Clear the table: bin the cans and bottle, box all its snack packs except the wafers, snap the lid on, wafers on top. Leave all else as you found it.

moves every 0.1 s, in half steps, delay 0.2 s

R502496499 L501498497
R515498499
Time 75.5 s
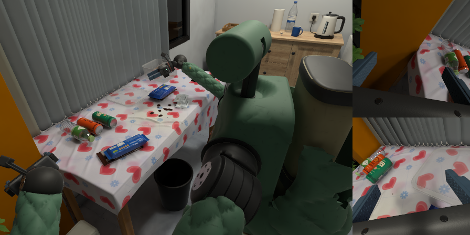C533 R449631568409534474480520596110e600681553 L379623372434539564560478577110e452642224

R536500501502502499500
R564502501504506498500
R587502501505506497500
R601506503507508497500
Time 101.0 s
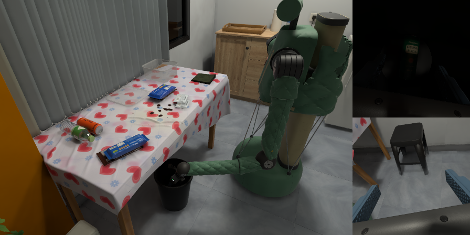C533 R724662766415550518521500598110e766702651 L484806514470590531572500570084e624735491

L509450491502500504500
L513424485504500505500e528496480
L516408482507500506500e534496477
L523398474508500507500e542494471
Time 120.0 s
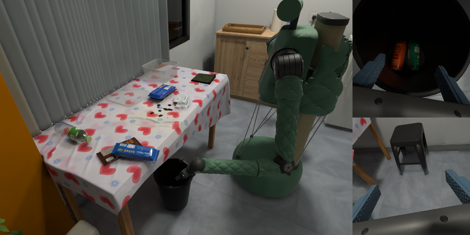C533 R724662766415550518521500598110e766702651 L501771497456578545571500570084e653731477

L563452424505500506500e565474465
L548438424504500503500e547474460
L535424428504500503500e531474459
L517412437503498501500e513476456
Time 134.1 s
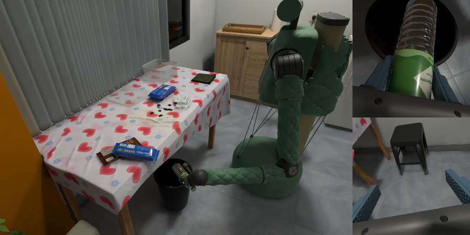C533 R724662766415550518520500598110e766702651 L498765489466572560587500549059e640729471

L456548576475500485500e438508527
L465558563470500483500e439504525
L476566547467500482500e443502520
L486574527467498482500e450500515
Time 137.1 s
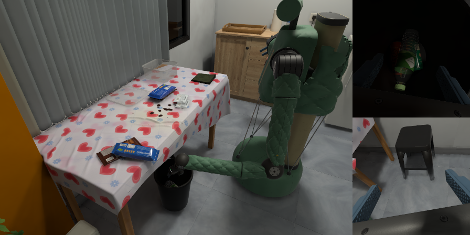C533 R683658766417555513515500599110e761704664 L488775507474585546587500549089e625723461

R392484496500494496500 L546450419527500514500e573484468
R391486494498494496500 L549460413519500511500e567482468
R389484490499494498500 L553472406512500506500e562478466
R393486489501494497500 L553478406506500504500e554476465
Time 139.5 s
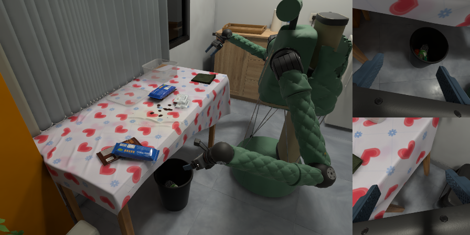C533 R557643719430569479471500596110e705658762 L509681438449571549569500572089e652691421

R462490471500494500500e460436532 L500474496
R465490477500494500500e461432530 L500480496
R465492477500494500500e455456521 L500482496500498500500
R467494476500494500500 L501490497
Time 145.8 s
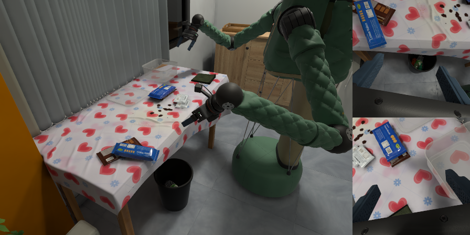C533 R502611641451576457433499575110e613629737 L508622436448571548567500574089e650638419

R448526409501486497500
R448526408502486499500
R448524409502486499500
R449526411501488497500
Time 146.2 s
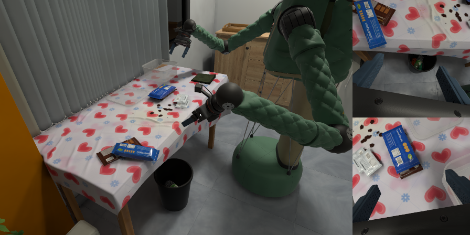C533 R490617621457578454426499567110e596631722 L508622436448571548567500574089e651637419

R448526409501486497500
R452524412504486498500e436500420
R453520420502488499500
R466516438502492499500
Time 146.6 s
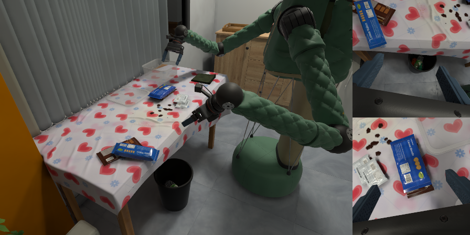C533 R479623601464580451419500559110e582631707 L508622436448571548567500574089e651637419

R478510457500494500500
R491502480
R498498496
hold
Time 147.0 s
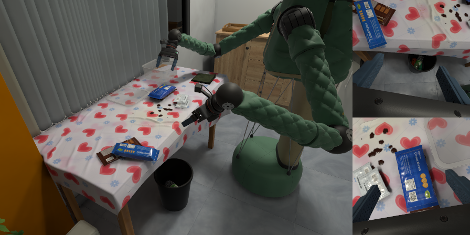C533 R473627591467580450416500555110e576630699 L508622436448571548567500574089e651637419

R504498503500500500500
R503498501
hold
R500508500
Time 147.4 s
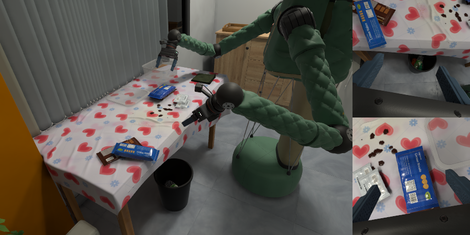C533 R473627591467580450416500555110e576630698 L508622436448571548567500574089e651637419

R498530496500498500500
R496558491
R491582486500496500500
R490598483
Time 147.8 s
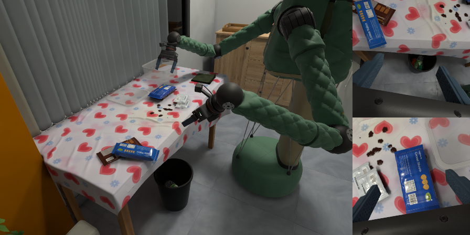C533 R472634590468580450416500554110e578632697 L508622436448571548567500574089e651637419

R488602479499496503500e513538463
R485590472499496503500e508534456
R484574466
R483556468
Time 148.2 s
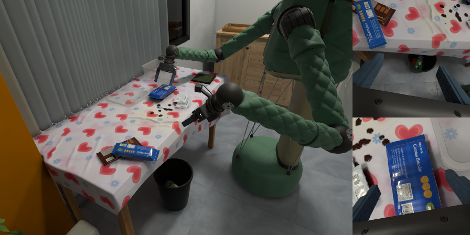C533 R469655585469580448414500551110e581640692 L508622436448571548567500574089e651637419

R488540475
R493522486
hold
R502498499
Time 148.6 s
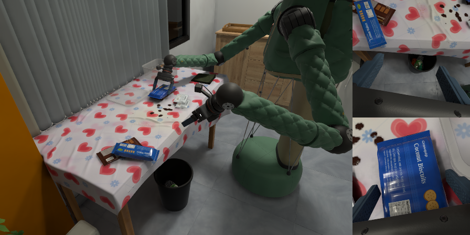C533 R465665580469580448414500551110e580642686 L508622436448571548567500574089e651637420

R501496502500500500479
hold
hold
hold
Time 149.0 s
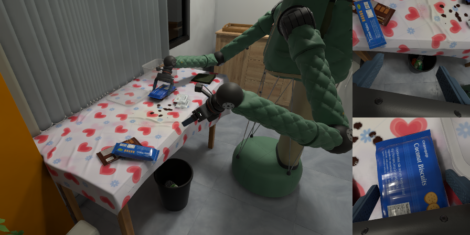C533 R465665579469580448414500551102e580642686 L508622436448571548567500574089e651637419

R503492501
R503474501
R503452501
R503428501
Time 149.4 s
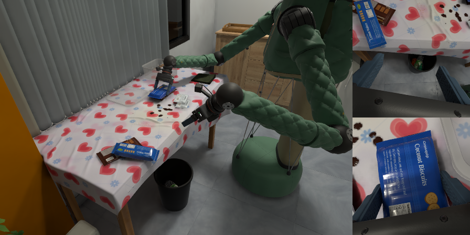C533 R465663579469580449414500551091e579641686 L508622436448571548567500574089e651637419

R503414501
R503422501e475476494
R503442501
R501470502
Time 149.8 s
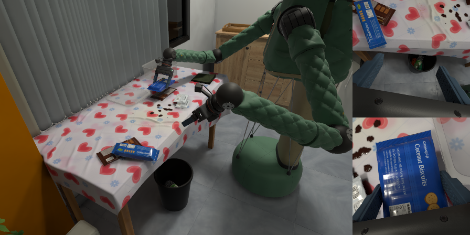C533 R465648579469580449414500551091e575636687 L508622436448571548567500574089e651637420

R501486502
hold
hold
hold
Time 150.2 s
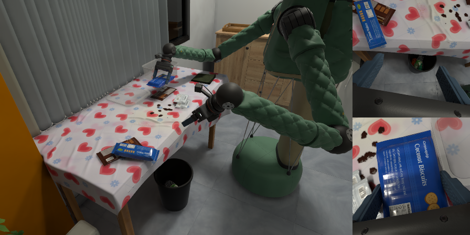C533 R465645579469580449414500551091e574635687 L508622436448571548567500574089e651637419

hold
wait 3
R503484521
R500474542
R497460568
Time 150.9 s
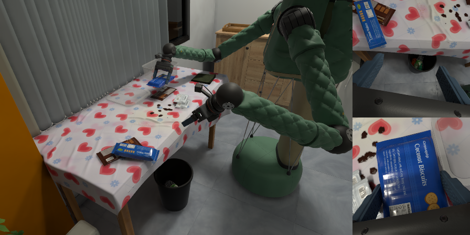C533 R465644580469580449414500551091e575635688 L508622436448571548567500574089e651637419

R496454586500498500500
R496452595
R495458602500498500500e511480548
R495468602
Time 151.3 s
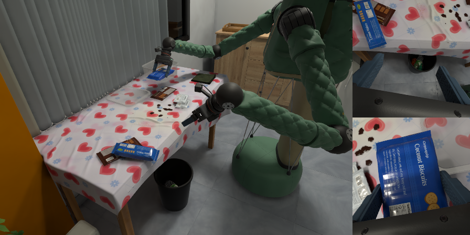C533 R464636597469580448414500551091e577630699 L508622436448571548567500574089e651637419

R495476602500498500500
R495482606
R496490608500498500500
R495494611
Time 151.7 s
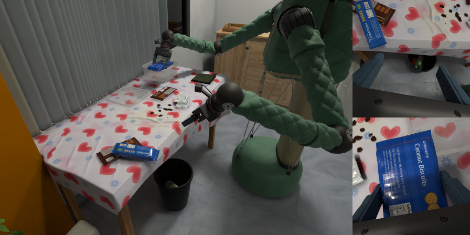C533 R463631619470580448413500549091e581626711 L508622436448571548567500574089e651638419

R495496606500498500500e520490533
R495496606
R495496606
R495496606500498500500
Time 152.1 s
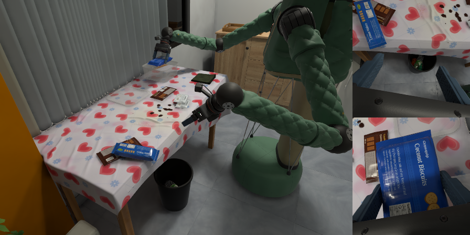C533 R461631645471580447412500548091e587624720 L508622436448571548567500574089e651637420

R496496595
R497496574
R498496552
R499496527
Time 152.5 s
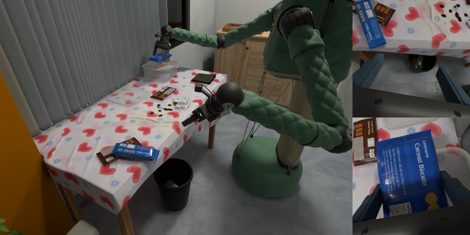C533 R460631662472580447412500547091e592620727 L508622436448571548567500574089e651638420

hold
hold
hold
hold
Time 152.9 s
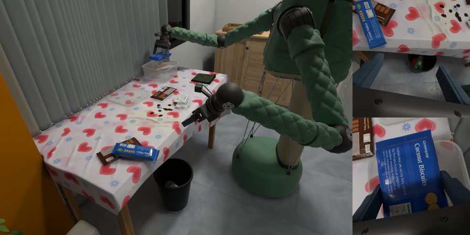C533 R459631665472580447412500547091e592620728 L508622436448571548567500574089e651638420

R501518502500504500500
R496542502500508500500
R496568500500508500500e507534477
R498582501500506500500
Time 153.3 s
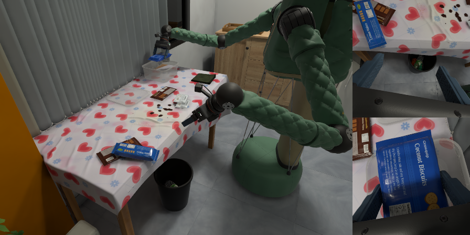C533 R459635665470580448413500550091e593621728 L508622436448571548567500574089e651638420

R503588501
R503586501
R503576501
R503566501
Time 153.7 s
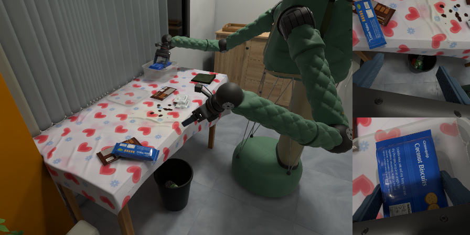C533 R458654665469580449415500552091e596629725 L508622436448571548567500574089e651637420

R503546501
R503536501500500500519
R503516501
hold
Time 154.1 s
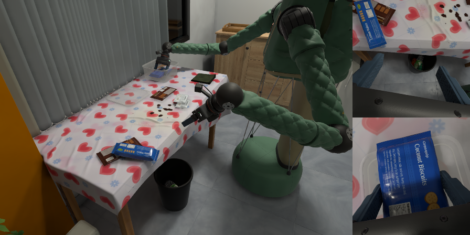C533 R458666664469580449414500552096e598632722 L508622436448571548567500574089e651637420

hold
hold
hold
R501476502
R501450502
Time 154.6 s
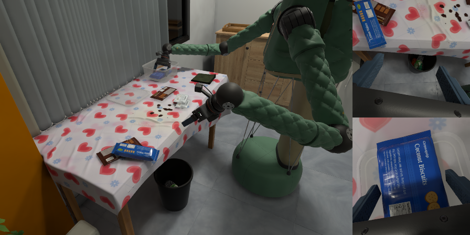C533 R458666665469580449414500552110e598633722 L508622436448571548567500574089e651637420

R502420504e485480505
R504402498
R507394486498500501500
R512398470
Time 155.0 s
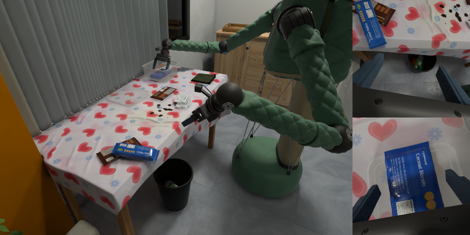C533 R458652665469580449415500552110e596628725 L508622436448571548567500574089e651637420

R523432441496502502500
R531460415495502504500
R536480399494500505500e497530470
R535484397493500503500e495532465
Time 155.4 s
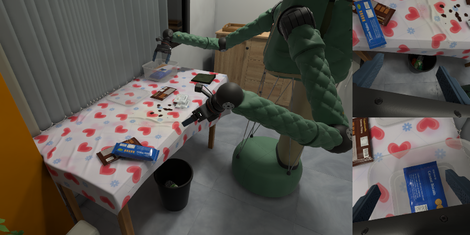C533 R462637653467579448415500553110e595626725 L508622436448571548567500574089e651637420

R536488394493502503500e492530464
R537488396493502503500e492528464
R537486396493502503500e490528460
R536484399495502503500e487526458
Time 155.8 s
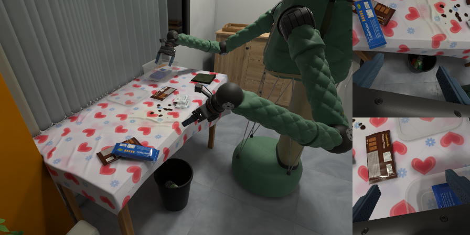C533 R470634627464575444416500554110e594633719 L508622436448571548567500574089e651637419

R535486401495502504500
R535486406494500505500
R528488429495500503500
R519492451496500502500
